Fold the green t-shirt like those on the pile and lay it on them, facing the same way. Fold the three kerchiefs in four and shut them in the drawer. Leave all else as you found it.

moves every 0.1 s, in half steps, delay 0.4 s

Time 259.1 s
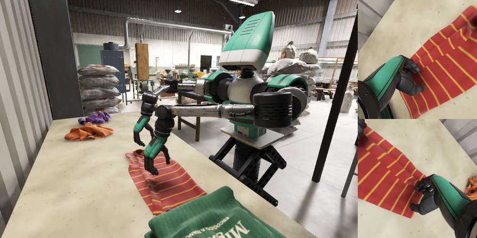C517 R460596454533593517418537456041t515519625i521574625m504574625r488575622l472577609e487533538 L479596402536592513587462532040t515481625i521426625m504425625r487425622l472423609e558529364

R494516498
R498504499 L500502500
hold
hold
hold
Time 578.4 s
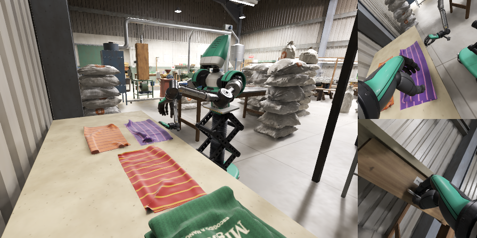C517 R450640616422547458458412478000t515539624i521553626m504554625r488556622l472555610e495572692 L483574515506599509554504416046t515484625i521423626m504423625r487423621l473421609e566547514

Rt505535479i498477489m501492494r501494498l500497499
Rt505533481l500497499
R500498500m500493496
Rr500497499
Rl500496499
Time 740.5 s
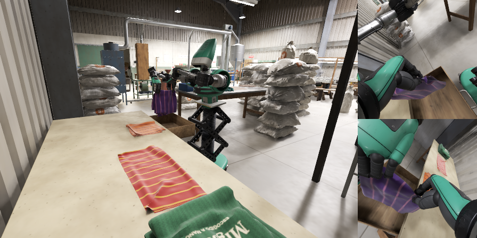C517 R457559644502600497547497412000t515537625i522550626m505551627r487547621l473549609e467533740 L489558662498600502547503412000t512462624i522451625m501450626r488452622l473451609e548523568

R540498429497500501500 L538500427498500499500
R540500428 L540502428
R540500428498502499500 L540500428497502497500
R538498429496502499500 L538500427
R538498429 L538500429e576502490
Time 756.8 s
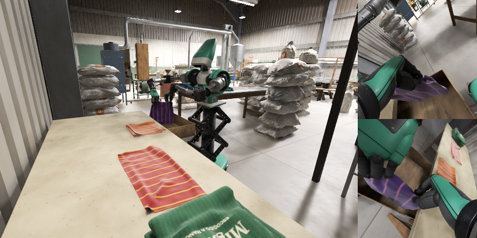C517 R448589661495599510547511412000t515537625i522550626m505551627r487547621l473549609e471537752 L480589678493599514546516413000t512462624i522451625m501450626r488452622l473451609e540552579

R507516488 L509518488e514508490
R511510483501500503500 L511512483501500503500e518504486
R514510480 L515510478
R516508476 L516510474502500501500
R516506476 L517508472
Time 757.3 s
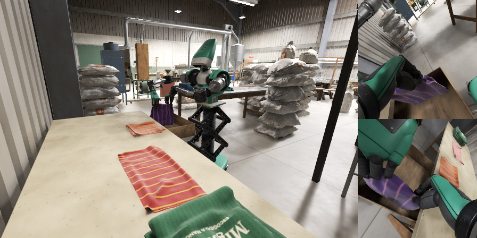C517 R449594659495599510547511412000t515537625i522550626m505551627r487547621l473549609e470537750 L481594676493599514546516413000t512462624i522451625m501450626r488452622l473451609e542554578

R516510480502500501500 L516508474
R515512484 L517510477502500501500
R512514492 L518514481
R512516496 L517516483
R511520498502500501500 L516518485
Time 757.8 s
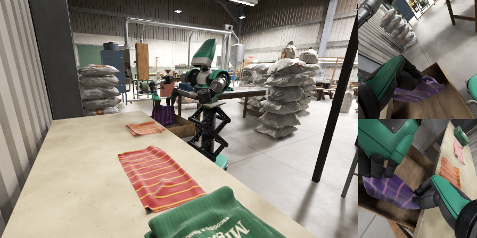C517 R453597653494599511546513412000t515537625i522550626m505551627r487547621l473549609e469539746 L485597669491598516546518413000t512462624i522451625m501450626r488452622l473451609e549555572

R510522497 L516522485502500501500
R508522495 L515522484
R509524493501500503500 L511520483
R507522492 L510520485
R507520494500500500500 L509520486
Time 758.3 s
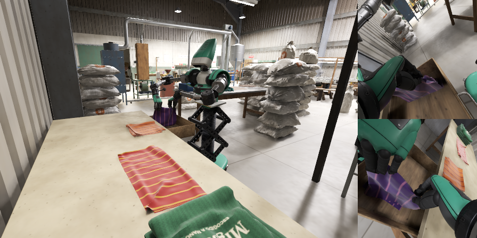C517 R456602652494599512546514413000t515537625i522550626m505551627r487547621l473549609e468540745 L490601665491598517546519413000t512462624i522451625m501450626r488452622l473451609e556557569

R505516493 L506514489
R502512494 L503510493
R501506496 L502506494
hold
hold
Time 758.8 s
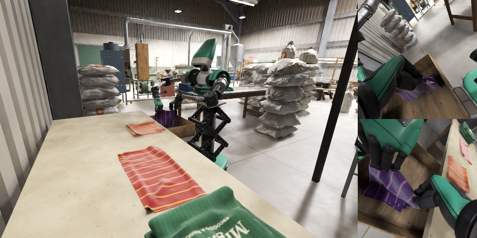C517 R458608650493599513546515413000t515537625i522550626m505551627r487547621l473549609e468542743 L492606661491598518546520413000t512462624i522451625m501450626r488452622l473451609e560558567

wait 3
R499492502 L499494504
R499486504 L498486506
R495478507 L495480507
R495476509 L494478511
R494476511 L493478512
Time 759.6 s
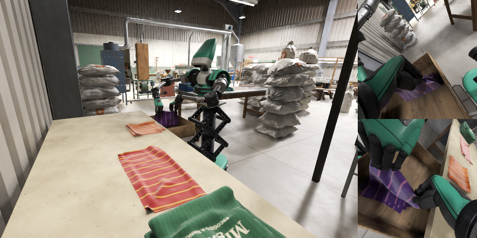C517 R458608649493599513546515413000t515537625i522550626m505551627r487547621l473549609e468543743 L492607660491598517546520413000t512462624i522451625m501450626r488452622l473451609e561559567

R493478512 L491478514
R491484514 L489484517
R489492517 L488490519
R487496523 L487494523e476496512
R486498527 L486496527
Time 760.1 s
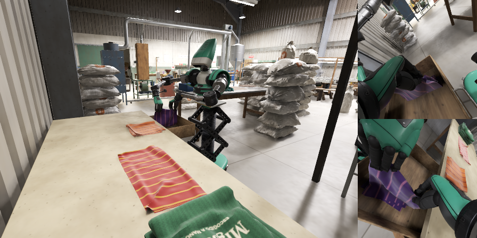C517 R457603651493599513546515413000t515537625i522550626m505551627r487547621l473549609e469540745 L491602663491598517546520413000t512462624i522451625m501450626r488452622l473451609e557557568

R482500530 L484496530
R482500532 L482498530
R482500532 L482498530
R484500530 L485498528
R487500523 L489496524
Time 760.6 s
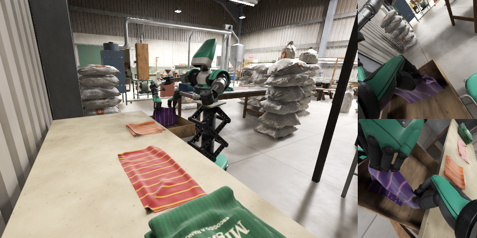C517 R453601657493599513546514413000t515537625i522550626m505551627r487547621l473549609e470540750 L487600669491598517546520413000t512462624i522451625m501450626r488452622l473451609e551557572

R489500517 L492498516
R494504511 L495502509
R498508506 L499510502
R501518503 L503520497
R504528501 L507528494
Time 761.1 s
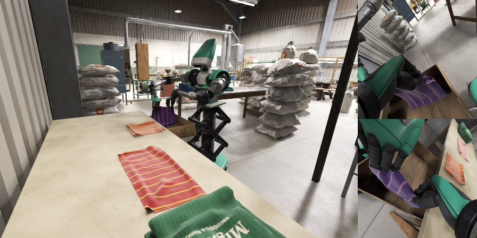C517 R449601665493599513546514413000t515537625i522550626m505551627r487547621l473549609e472540754 L483600676491598517546519413000t512462624i522451625m501450626r488452622l473451609e545558577

R505528498 L508526490
R507522494 L509520488
R509518488 L509518486
R510514485 L510516485
R509510486 L510510485
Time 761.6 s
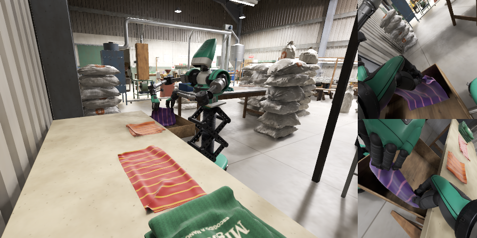C517 R449606666493599513546515413000t515537625i522550626m505551627r487547621l473549609e472541754 L483604676491598517546520413000t512462624i522451625m501450626r488452622l473451609e546560577

R508506490 L509506488
R505502493
hold
hold
L500500500
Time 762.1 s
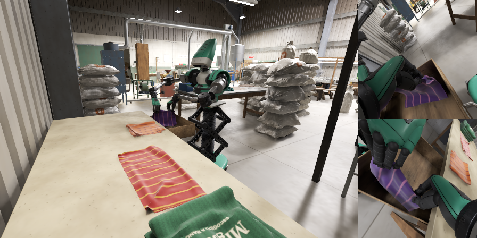C517 R451610663493599513546515413000t515537625i522550626m505551627r487547621l473549609e471543752 L486608672491598517546520413000t512462624i522451625m501450626r488452622l473451609e550561575

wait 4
R503498497 L503498497
R505496491 L505496491
R508494484e495492490 L508496486
R509494482 L508496484
R512496481 L511496483
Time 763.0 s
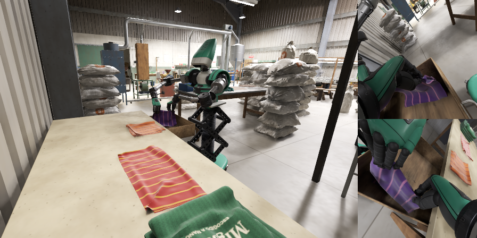C517 R451610662493599513546515413000t515537625i522550626m505551627r487547621l473549609e471543751 L486609672491598517546520413000t512462624i522451625m501450626r488452622l473451609e551561574

R512498479 L512498479
R513500477 L512498479
R513500477 L512500479e515490484
R512502479 L512502479
R510506478 L510504478
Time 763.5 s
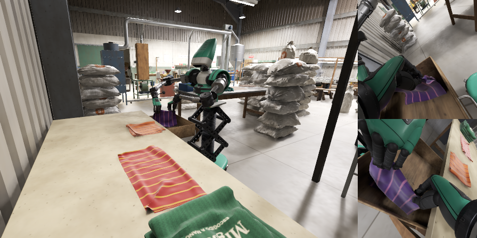C517 R453609658493599513546515413000t515537625i522550626m505551627r487547621l473549609e470542749 L488608668491598517546520413000t512462624i522451625m501450626r488452622l473451609e553560572

R510508480 L509504482
R511508483 L508506484
R509508488 L507506488
R505506491 L506504489
R502504494 L504502495
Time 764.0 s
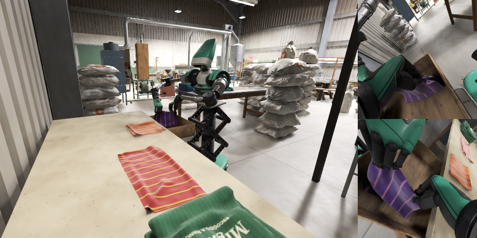C517 R457610652493599513547515413000t515537625i522550626m505551627r487547621l473549609e469544744 L491609662491598517546520414000t512462624i522451625m501450626r488452622l473451609e559559567

hold
hold
hold
hold
hold
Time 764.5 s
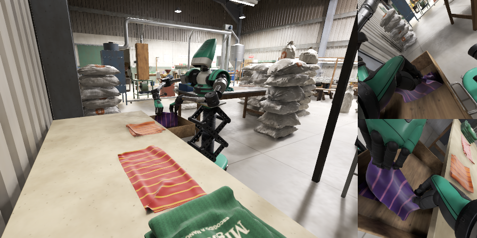C517 R458612649493599513546515413000t515537625i522550626m505551627r487547621l473549609e468544742 L493610659491598517546520413000t512462624i522451625m501450626r488452622l473451609e561559566

hold
hold
hold
hold
hold
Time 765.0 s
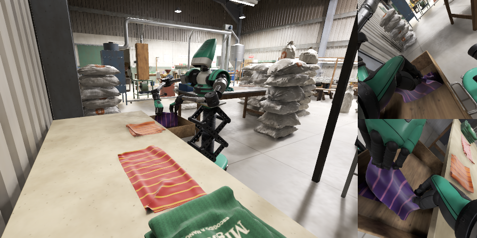C517 R458612649493599513546515413000t515537625i522550626m505551627r487547621l473549609e468544742 L493610659491598517546520413000t512462624i522451625m501450626r488452622l473451609e561559566

R503496497 L504500495
R505494491 L505500491
R508492486 L507500488
R508492484 L508500484
R511494483 L511500483
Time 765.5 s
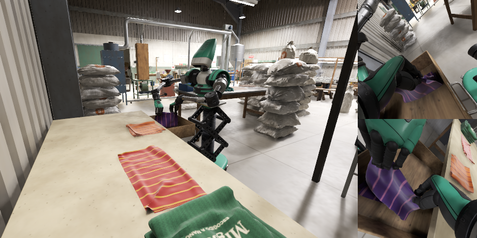C517 R458612649493599513546515413000t515537625i522550626m505551627r487547621l473549609e468544742 L493610659491598517546520413000t512462624i522451625m501450626r488452622l473451609e562559566

R511498483 L511502483
R511502483 L511504483
R508506484 L509508482
R508510486 L508510484
R508512486 L508512486
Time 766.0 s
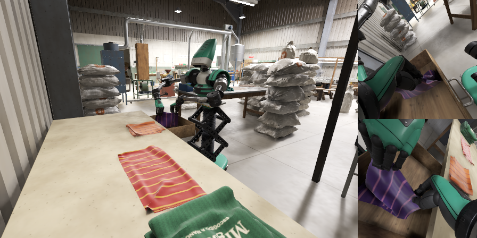C517 R461611644493599513546515413000t515537625i522550626m505551627r487547621l473549609e468544738 L495610655491598517546520414000t512462624i522451625m501450626r488452622l473451609e566558564

R506512489 L506510489
R505510493 L505508493
hold
L501502498
hold
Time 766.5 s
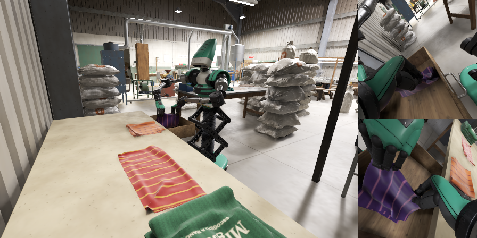C517 R463613640493599513546515413000t515537625i522550626m505551627r487547621l473549609e467546735 L497613651491598518546520414000t512462624i522451625m501450626r488452622l473451609e570558562

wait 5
R501504496 L503504497
R503510493 L505508493
R506514489 L507514488
R508516486 L508516486
R509518482 L508520484
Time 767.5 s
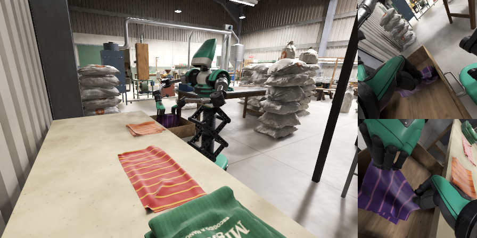C517 R463614640493599513546515413000t515537625i522550626m505551627r487547621l473549609e467546734 L497614650491598517546520414000t512461624i522451625m501450626r488452622l473451609e571558562

R509522482 L509522482
R509524482 L509524482
R511524483 L510524485
R509522482 L508524484
R509522482 L509524482502500501500
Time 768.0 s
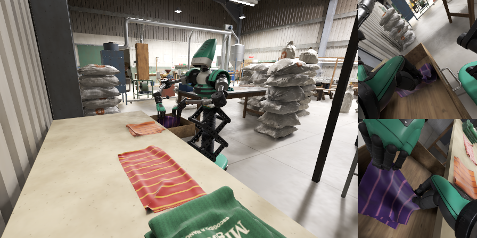C517 R465619636493599513546515413000t515537625i522550626m505551627r487547621l473549609e467549730 L499618646491598517546520414000t512461624i522451625m501450626r488452622l473451609e575559561

R509524482501500503500 L511522483
R509524482503500503500 L508522484501500503500e511498498
R507524481 L508524484501500503500
R509524482502500501500 L508524484502500501500
R508524484 L508526486502500501500
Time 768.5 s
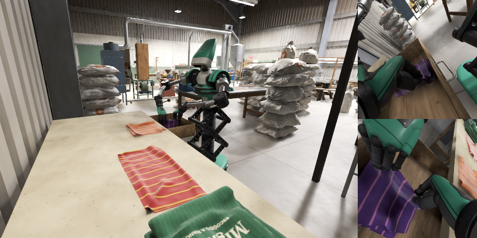C517 R467625631493599513546515413000t515537625i522550626m505551627r487547621l473549609e468552724 L502625642490598518546521414000t512461624i522451625m501450626r488452622l473451609e579560561

R506524483501500503500 L506526485502500501500
R508524486 L507524488
R507520488 L506522489
R504516491 L505518493
R503512493500500500500 L502512494
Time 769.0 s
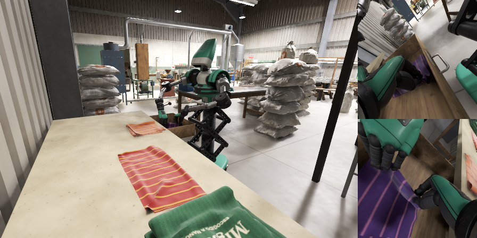C517 R469632626492598515546517413000t515537625i522550626m505551627r487547621l473549609e469555717 L503632637489597520546523414000t512461624i522451625m501450626r488452622l473451609e582561561

R501506496 L501506496
hold
hold
hold
hold
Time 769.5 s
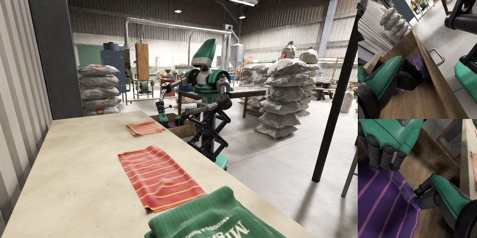C517 R471637624491598516546518413000t515537625i522550626m505551627r487547621l473549609e471557714 L504637635489597520546523414000t512461624i522451625m501450626r488452622l473451609e583563562

R501500496
R503498493e499494491 L500500500
R505498491 L500502500
R506498489
R507498488 L499502502
R505498487
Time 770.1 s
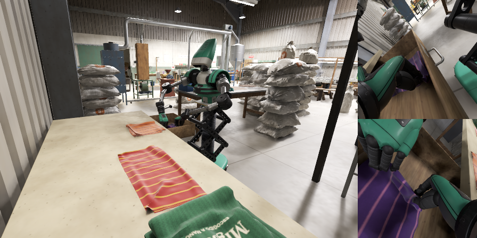C517 R471637623491598516546518413000t515537625i522550626m505551627r487547621l473549609e471557713 L505637635489597520546523414000t512461624i522451625m501450626r488452622l473451609e583563562

R504498489
R504498491 L502500501
hold
L500500500
hold
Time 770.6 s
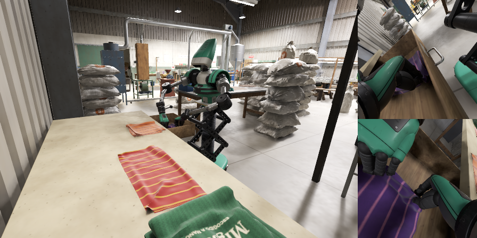C517 R472637620491598516546518413000t515537625i522550626m505551627r487547621l473549609e471557710 L504637635489597520546523414000t512461624i522451625m501450626r488452622l473451609e583563562

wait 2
R503498499t505539480 L503500499t508462480
R503498497t504527488i498488494m499494495r500506501l498505501 L503498497t506474488i498512494m503505496r499495501l498494501
R502498494t501503497i499507500m498510498r499515501l498516501 L502498494t504498498i499493500m502490499r498481503l498487501
R502498494t500486500i500519500m499517499r500522500l499524500 Lt503516501i500480501m501483500r499478500l498478501
R504498495t501482500i500519500m500516499r500516500l500516500 L501500496t503520501i499480500m501480500r501485499l501483500
R503498497t500482501i500517499m501515499r501509499l502510499 L504498495i500482499r502492498l501490499
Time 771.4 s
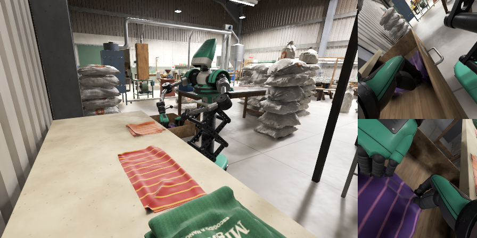C517 R473636619491598516546518413000t514537625i521550626m505551627r487548621l472550610e471557709 L505637635489597520546523414000t512461624i522451625m502449626r487452622l472450609e583563562

R501498496t500493501i500507500m500507500r501506500l501504499 L504498495t500507500i500493499m501494500r501495499l502494499
R502498494t500499500l501503499 L503498497
R504498495 L501498496
R504500495i500499500 L501498496
R501500496 L501500496
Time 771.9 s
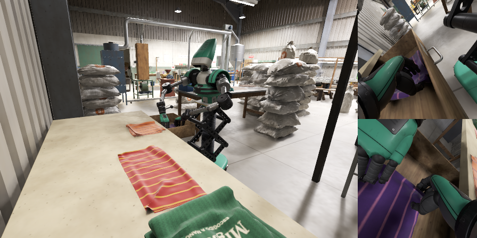C517 R473636618491598516546518413037t515520624i521573625m504572625r487570621l472573610e472557708 L505637634489597520546523414037t515479624i521427625m504427625r488429622l472427609e584563562

R501498496 L503498497
hold
hold
L500500500
hold
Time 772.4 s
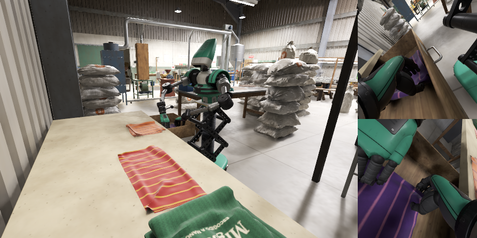C517 R474636616491598516546518413036t515522624i521572626m504572625r488573622l472575609e472557707 L506637633489597520546523414036t515479624i521427625m504428625r488427621l473425609e585562561

R500498500 L500498500
R504490495496500499500 L501488496498500499500
R505478491493500495500 L503476493494500498500
R504464491491500495500 L502464494491500495500
R503454493491500495500 L503454499489500494500
R499446497491500495500 L500444500489500494500e492466488
R495442502491500495500 L497438501491500495500
R492438503491500496500 L496438505491500495500
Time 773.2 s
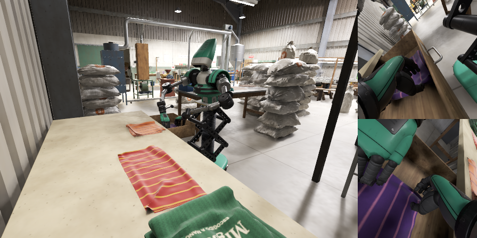C517 R475634615493599513546515413036t515522624i521572626m504572625r488573622l472575609e472556708 L506634631490598518546521414036t515479624i521427625m504428625r488427621l473425609e586560560

R492442505491500495500 L495440507491500495500
R491444507493500495500 L493442508
R489448511 L492446510496500499500
R485450518496500499500 L491448512496500499500
R482452525 L491450514497500497500
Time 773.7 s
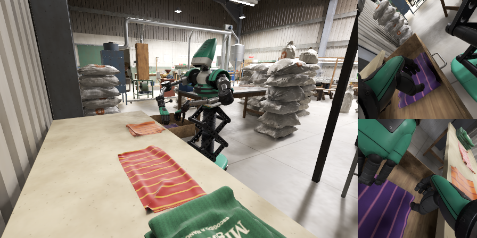C517 R474617614497600504547505412036t515522624i521572626m504572625r488573622l472575609e469551715 L506618631495600509547510412036t515479624i521427625m504428625r488427621l473425609e583552558

R478452535497500497500 L489452517497500497500
R474456539 L488456519496500499500e470482499
R474462541499500497500 L488460519
R474466539 L489466517498500499500
R476472534498500499500 L490474515499500497500
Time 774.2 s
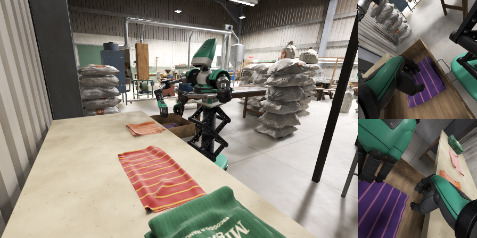C517 R470604619499600500547500412036t515522624i521572626m504572625r488573622l472575609e467546723 L504604634497600505547505412036t515479624i521427625m504428625r488427621l473425609e578548557

R486482527 L493482512
R492490514 L497490507
hold
hold
hold
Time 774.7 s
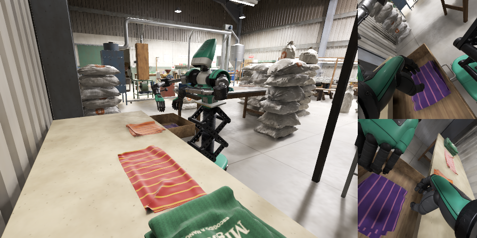C517 R463595629501600498547497412036t515522624i521572626m504572625r488573622l472575609e466544732 L501595639499600503547503412036t515479624i521427625m504428625r488427621l473425609e572545558

hold
B501505500
B503514500
R501500496 B504524500
L504500491500500500500 B506533500
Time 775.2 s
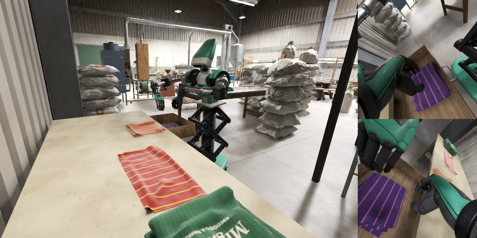C517 R463594630501600498547498412036t515522624i521572626m504572625r488573622l472575609e466544733 L501594639499600503547503412036t515479624i521427625m504428625r488427621l473425609e571545558

L503500493 B508542500
B509550500
B510556500
B512561500
B512565500
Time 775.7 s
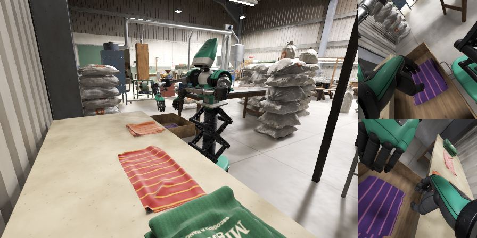C517 R466594619501600498547497412036t515522624i521572626m504572625r488573622l472575609e471544718 L505594628499600502547502412036t515479624i521427625m504428625r488427621l473425609e576545544

B512567500
B513567500
B513566500
B511563500
B510558500
